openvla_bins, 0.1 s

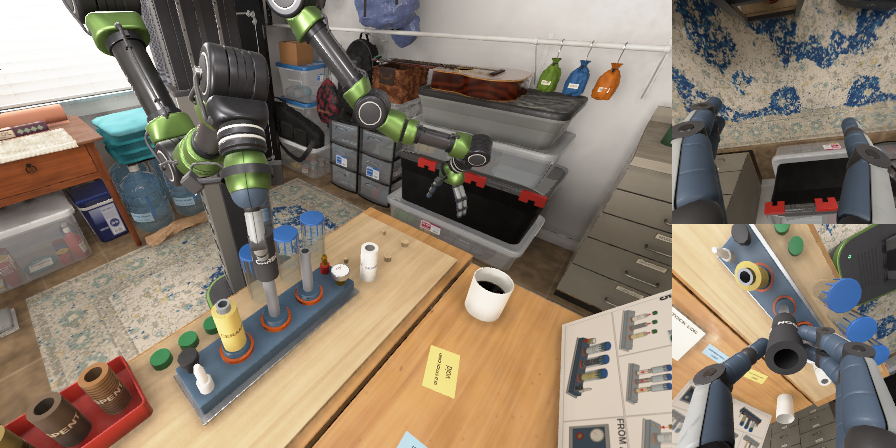R -116 30 479, 1 81 59, -23 -57 79, 30, tips 0 -24 145, 12 23 146, -12 24 147. L 393 -76 1108, 0 81 59, -55 -49 68, 126, tips 0 75 145, 12 -74 147, -12 -74 147. Base. Camera 1383, -1 -81 -59

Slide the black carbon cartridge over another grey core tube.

128 130 129 128 128 128 32 128 128 128 128 128 128 128 128 128 128 128 128 128 128 128 255 128 128 128 128 128 128 128 128 128 128 128 128
